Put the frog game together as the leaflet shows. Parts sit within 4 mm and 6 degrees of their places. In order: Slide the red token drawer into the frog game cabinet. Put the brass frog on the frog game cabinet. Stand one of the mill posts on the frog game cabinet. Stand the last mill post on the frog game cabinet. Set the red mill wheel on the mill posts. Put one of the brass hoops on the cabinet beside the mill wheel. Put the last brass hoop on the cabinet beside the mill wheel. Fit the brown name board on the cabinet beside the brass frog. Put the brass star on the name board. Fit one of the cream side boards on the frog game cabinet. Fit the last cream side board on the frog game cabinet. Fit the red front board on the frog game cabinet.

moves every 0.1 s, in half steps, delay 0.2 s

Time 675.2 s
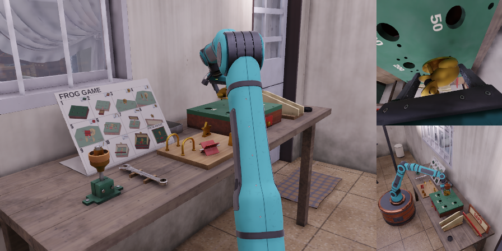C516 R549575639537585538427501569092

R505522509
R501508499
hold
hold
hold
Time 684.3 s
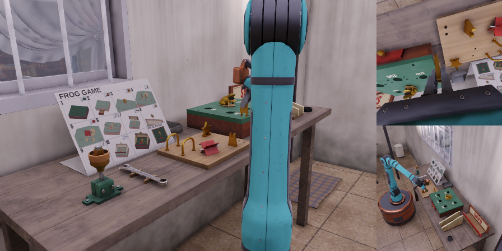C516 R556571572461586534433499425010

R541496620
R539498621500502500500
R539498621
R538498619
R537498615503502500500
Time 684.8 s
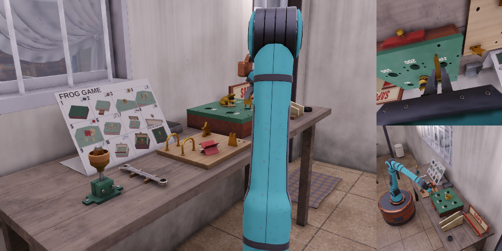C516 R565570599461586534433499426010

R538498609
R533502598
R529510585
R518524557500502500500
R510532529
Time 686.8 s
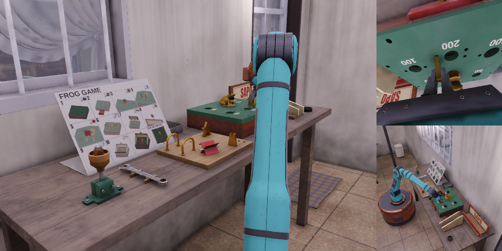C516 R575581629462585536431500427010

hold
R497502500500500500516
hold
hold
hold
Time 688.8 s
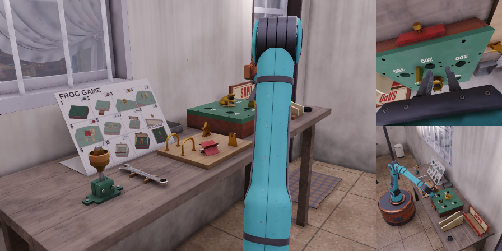C516 R570576602462585536432500427032

R451514376
R451510376
R450508378499498499500
R451510382
R454516388
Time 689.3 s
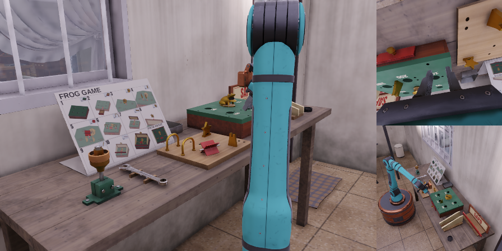C516 R558579572462586535432501426032

R458522395
R459526399499498501500
R461530403
R462532405
R466528417
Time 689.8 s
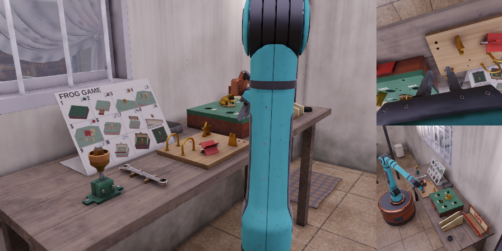C516 R549584552462586535433500426032

R474522432
R484514458499498499500
R493506480
hold
R499498499500500500500
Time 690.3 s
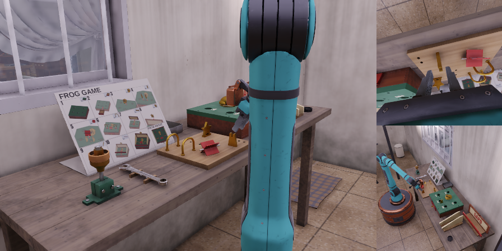C516 R544589539462586534434500425032

hold
R499500499
R493514507
R485530513
R481542517
R479544516
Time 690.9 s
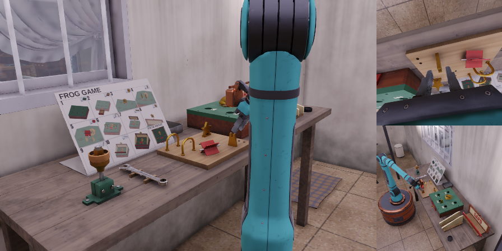C516 R543592540462586534434500425032

R482536513
R485528510
hold
R496508501
R499500499
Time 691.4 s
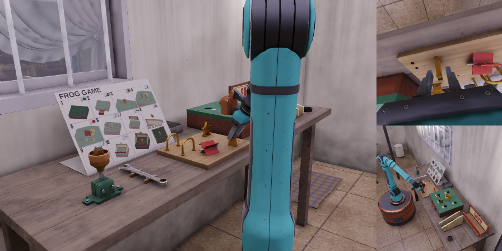C516 R539600543462586534434500425032

R500498497501502501468
hold
hold
R499498499500500500500
hold
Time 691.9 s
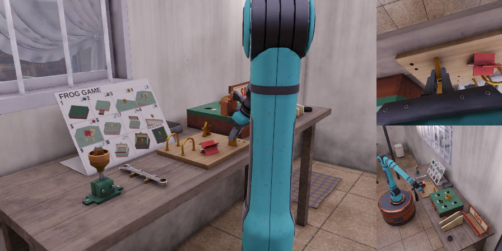C516 R539600543462586535433500426010

hold
R500480500
R500460500
R504434507
R507420520
R516412548
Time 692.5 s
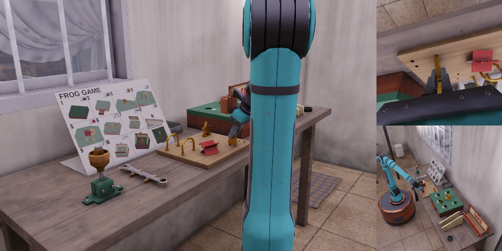C516 R539595544462586534433500426010

R523410573
R530412594500502500500
R533416602
R535432611501502501500
R537450618
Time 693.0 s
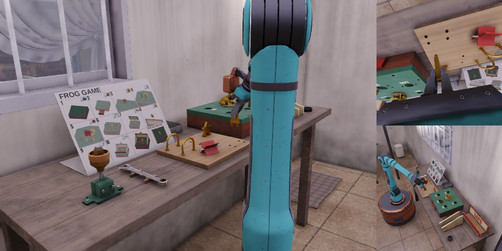C516 R545574562462586534433500426010

R540474624501502501500
R541488628
R540496626
R539498622503502500500
R536498616
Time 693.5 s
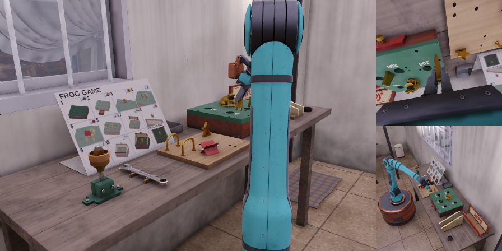C516 R553570587462586534432499427010

R534498607
R532502602
R530508590500502500500
R521522563
R510532534
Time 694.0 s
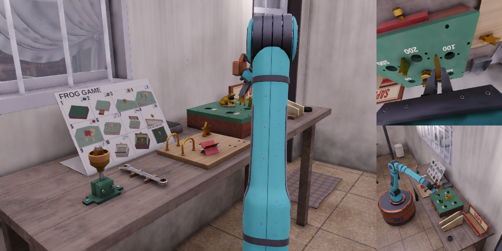C516 R561571611462586535432500427010

R503526511
hold
hold
hold
R497504497
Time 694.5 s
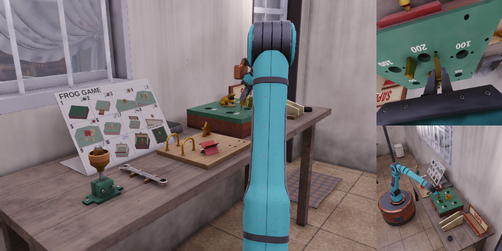C516 R562576616462586535431500428010

R497508497501500499500
R499512499
R500512497
R500514497
R500514497
R499516499
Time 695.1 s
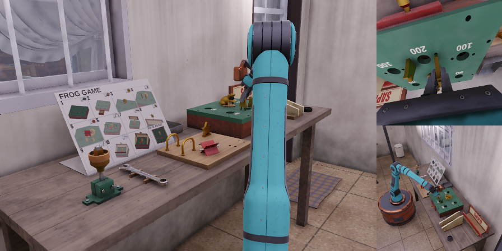C516 R562578616463586536431500428010

R497516500
R497512500
hold
hold
R499500499500500500516
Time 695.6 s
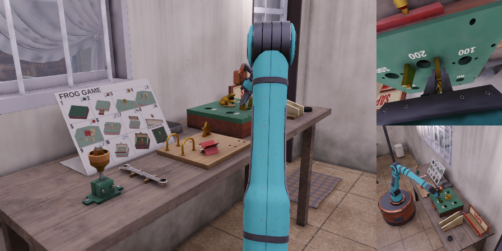C516 R562582616463586536431501428010

hold
hold
hold
hold
hold
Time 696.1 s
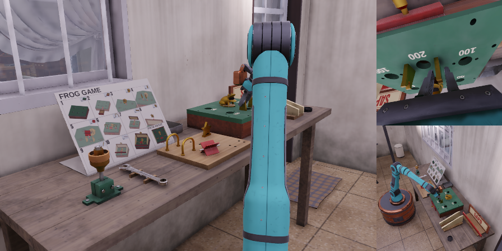C516 R562582616463586536431500428026

R507478490
R517458481
R525440468
R525440454
R510466430500504500500
R494494401500506500500
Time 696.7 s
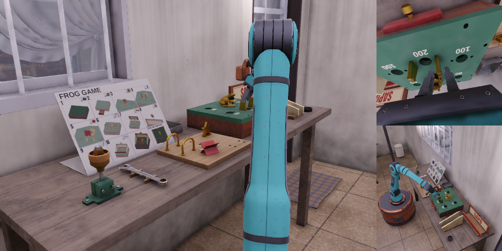C516 R565574611463586536431501428026

R480514381500508500500
R475520375500508500540
R474522376499508499540
R471522377499508499540
R465522377499508499540
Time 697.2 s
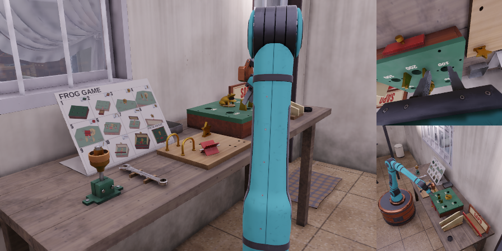C516 R563576587465585538427501431062

R461522377500508500530
R454522381500508500500
R448524383497510500500
R441522390497510500500
R435522393498508499500
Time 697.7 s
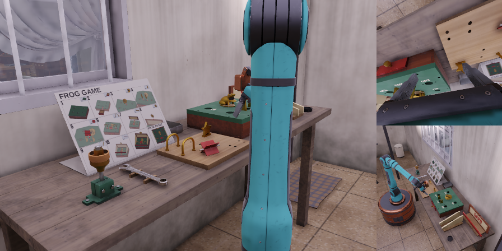C516 R554581561468586540423501437110

R427522396500508500500
R421522399500508500500
R419522401499508502500
R418522405498508499500
R417520409498508499500
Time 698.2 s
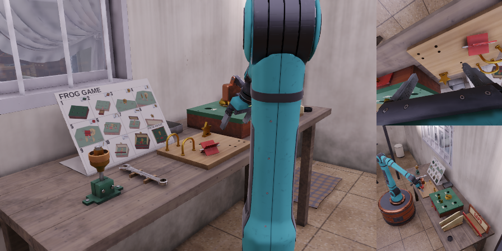C516 R538587539471586542419501442110

R420518415500506500500
R432516430499506502500
R447512446499504502500
R468506468
hold
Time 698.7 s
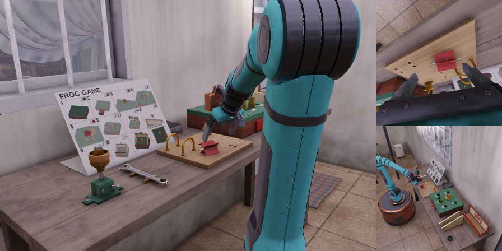C516 R522591522473586543415501447110

hold
hold
R493518507
R487536518
R482552524
R484550525
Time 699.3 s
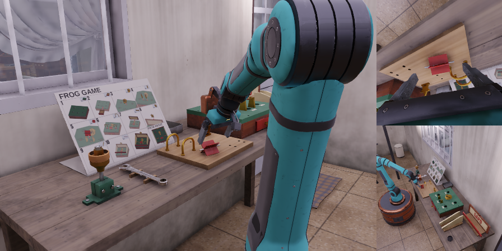C516 R519593521473586543415500447110

R487542520
R490532515
R493520507
hold
hold
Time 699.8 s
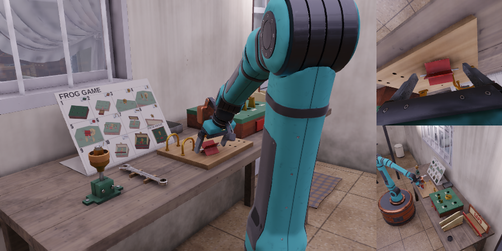C516 R516603526473586543415500447110

hold
R500498500500500500460
R500498500500500500460
R500498500500500500460
R499498497500500500460
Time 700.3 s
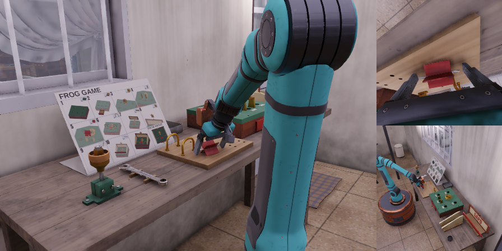C516 R516604526473586543415500447092

R499498497500500500490
R499498497500500500490
R501498498500500500490
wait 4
R500472500
R502444504
R514418526502498501500
R528406549502496501500
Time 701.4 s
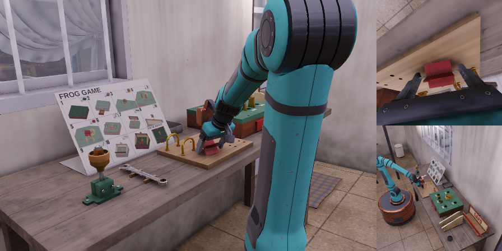C516 R516602527473586543416500446091

R539404572502494501500
R545402582500492500500
R547404584502492501500
R548406586502492501500
R549412591503492500500
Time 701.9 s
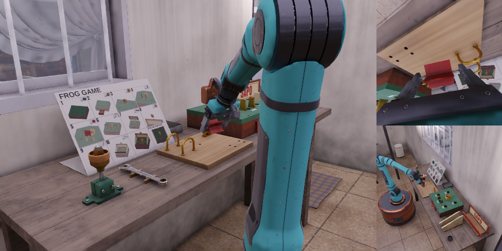C516 R524580541471586541418500443091

R552422596503492500500
R556440603503492500500
R562460610502492501500
R564478613502492501500
R566490617502492501500
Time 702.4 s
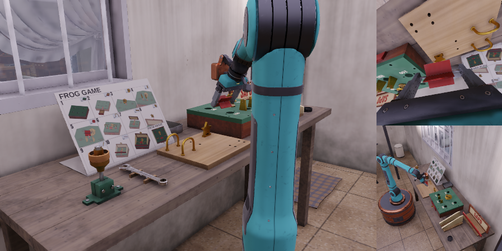C516 R534565560468586541422500438091

R565496616503494500500
R564498617503494500500
R562502612503494500500
R560506608502492501500
R556510602501492501500
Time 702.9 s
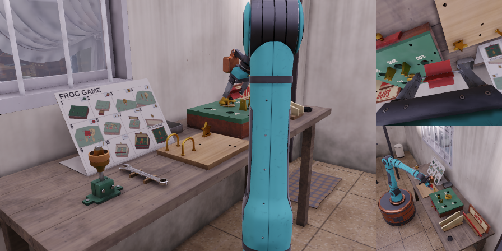C516 R549564586465585539425500434091

R554512598501494501500
R552514596503494500500
R553514592503494500500
R549518587501494501500
R544522578501496501500
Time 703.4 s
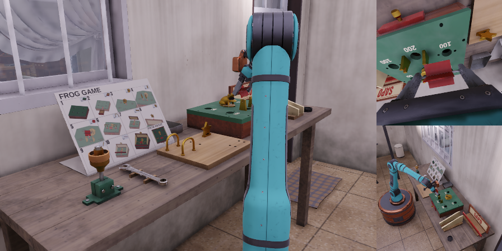C516 R561567609463585538429500430091

R529532555
R516538529501498499500
R505528509
hold
R499502499
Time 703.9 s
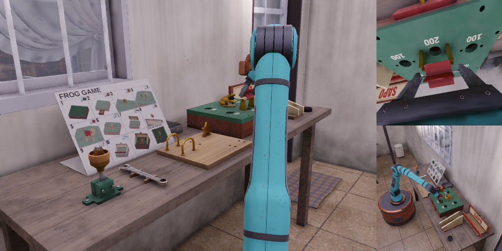C516 R569574622461584537431500427091

hold
hold
R499504499
R499512499
R499516499
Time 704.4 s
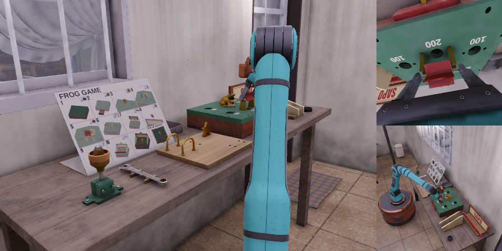C516 R568575622461584537431501427091

R499518499
R499518499
R500520497
R500514497
hold
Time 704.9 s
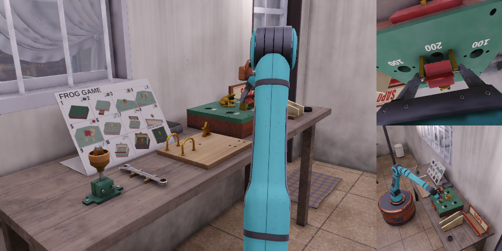C516 R568579622461584537431500427091

R499500499
R499500499499502501500
hold
hold
R500500497500500500500
R502500496
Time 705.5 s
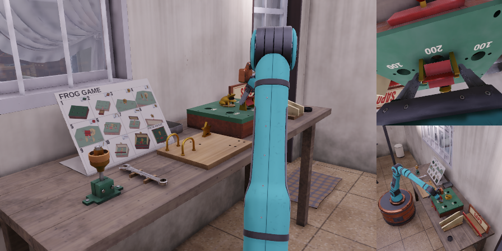C516 R568581622461584537431500428091

hold
R500500497500500500517
R500500497
hold
hold
hold
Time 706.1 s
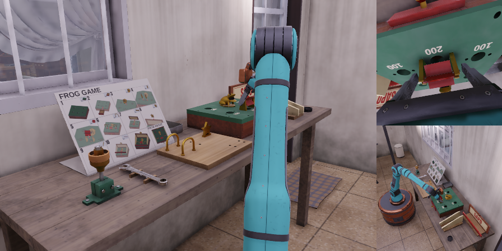C516 R569581622461584538431500428108

hold
R507476490
R517456481
R525436471
R521432461
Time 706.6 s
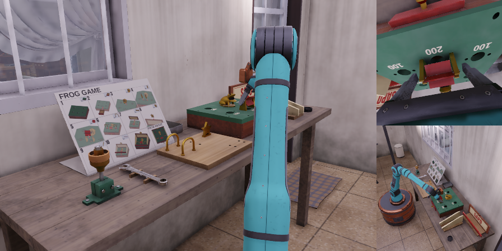C516 R570578621461584538431500428108

R494442445
R465456423499500499500
R437476405
R425486398499498499484
R420494396
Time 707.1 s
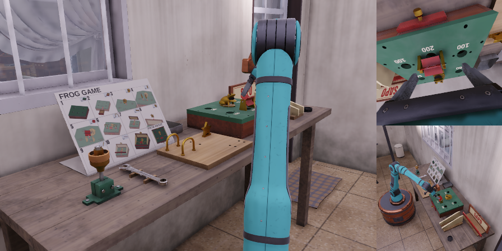C516 R567568608462584537431500428108

R419498395497498500500
R421498393
R421498393
R423498394499498499500
R421498396
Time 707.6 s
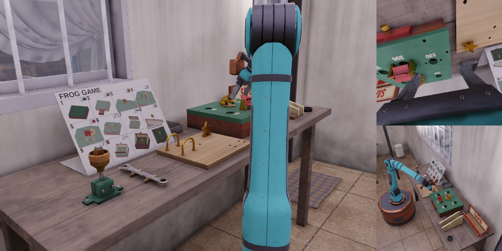C516 R550567585462585536432500427092

R423498394
R422498392499498499500
R422500392
R422506395497498500500
R428516401497500500500
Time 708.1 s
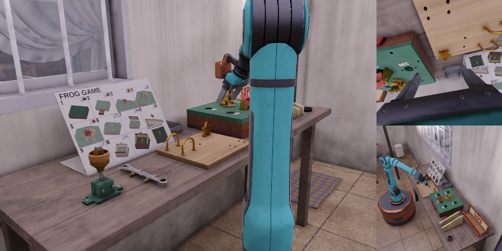C516 R531568560462586535432501426092

R432526408
R436534412499498499500
R440540417499498499500
R444544421
R444548424
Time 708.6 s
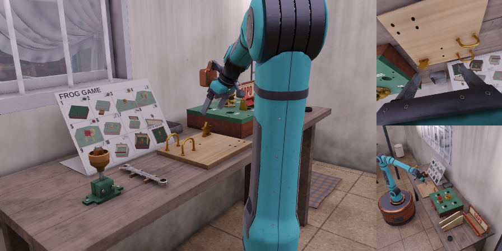C516 R518574542463586534433500426092

R444548424
R445548425497498500500
R453542434
R463534447
R476520468
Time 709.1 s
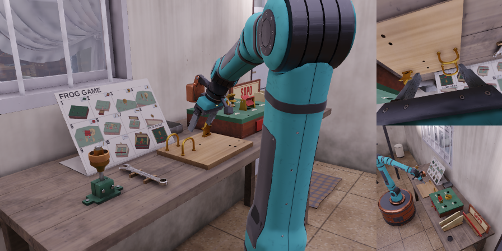C516 R506584526463587533433500426092

R488508484
R497500494
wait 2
R494514505501500499500
R487532512
R478552517
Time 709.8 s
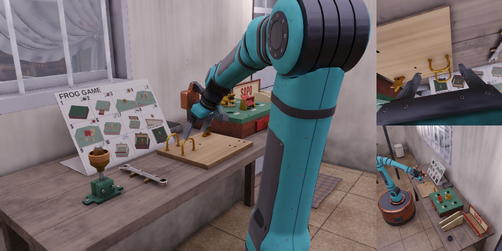C516 R503587522463587532433499426092

R475560520
R476556519
R481546517
R484534512
R488526508
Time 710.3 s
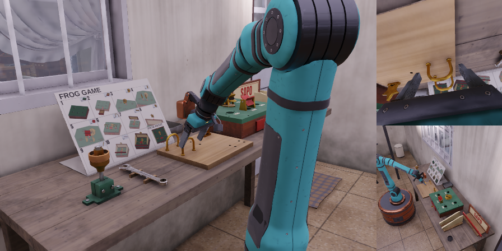C516 R498599527464587533433500426092

R493516504
hold
hold
hold
R501498499500500500460
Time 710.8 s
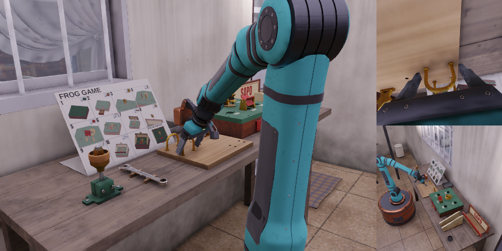C516 R496603528464587533433500426092

R500498500500500500460
R499498499500500500460
R499496499500500500490
R500496497500500500490
R501496499500500500490
R501498499
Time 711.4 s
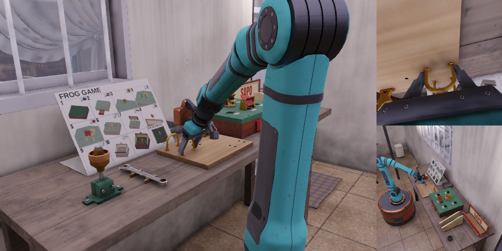C516 R496603528464587533433500426069

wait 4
R500480497
R501460499
R507436505
R515424516
R535416539
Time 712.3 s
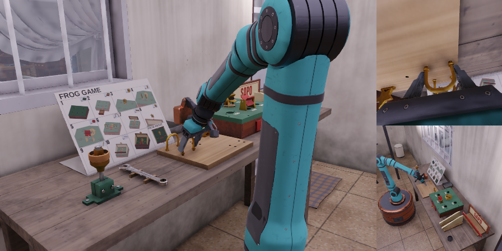C516 R496600528464587533433500425069

R551416559
R565416573500502500500
R568416579
R571414579
R570414580501502499500
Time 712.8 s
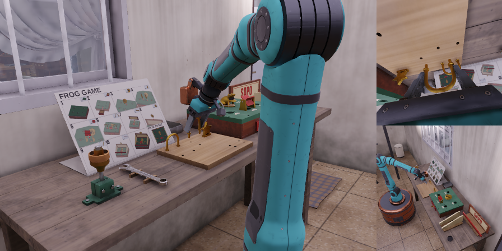C516 R505582539463587533433500426069

R568414578
R569414578
R569416578501502499500
R568418576
R557430565500502500500
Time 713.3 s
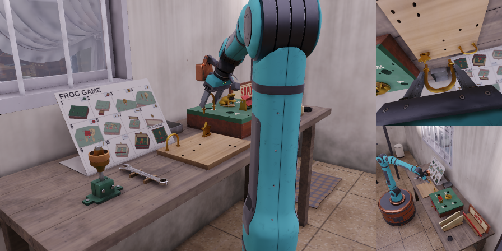C516 R521564557464587533432500426069

R543444550
R526468528
hold
hold
hold
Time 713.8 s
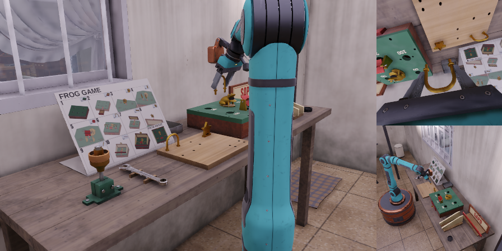C516 R531552569464587533432500427069

B501500500
B505498500
B514493500
B524488500
R503498500 B534483500
